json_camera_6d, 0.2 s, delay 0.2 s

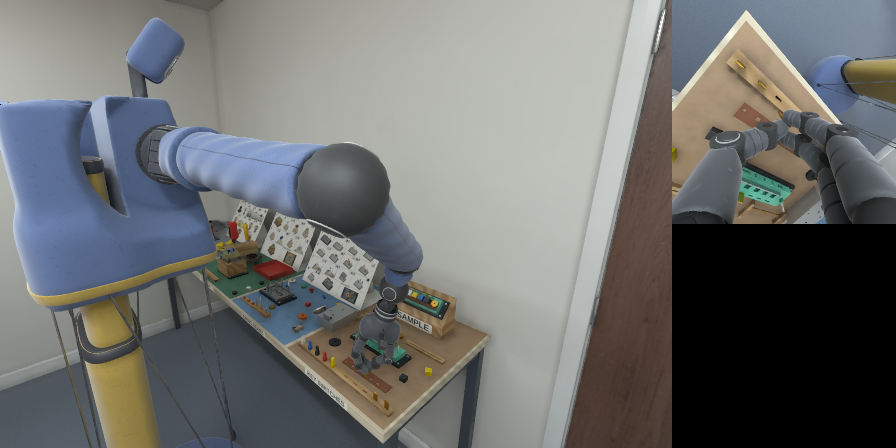R 92 405 914, -22 91 36, -97 -25 4, 0, tips 0 -6 175, 15 7 177, -15 3 176. Base. Camera 720, -1 -96 -26
{"arm": {"position": [0.092, 0.405, 0.914], "rotation": [-0.129, 0.340, -0.932, -0.968, -0.247, 0.043], "gripper": 0.000, "thumb": [0.000, -0.006, 0.175], "index": [0.015, 0.007, 0.177], "middle": [-0.015, 0.003, 0.176]}, "base": [0.000, 0.000, 0.000]}

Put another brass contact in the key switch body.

{"arm": {"position": [0.122, 0.369, 0.992], "rotation": [-0.120, 0.290, -0.949, -0.977, -0.202, 0.062], "gripper": 0.000, "thumb": [0.000, 0.011, 0.166], "index": [0.015, -0.008, 0.170], "middle": [-0.015, -0.009, 0.170]}, "base": [0.000, 0.000, -0.001]}
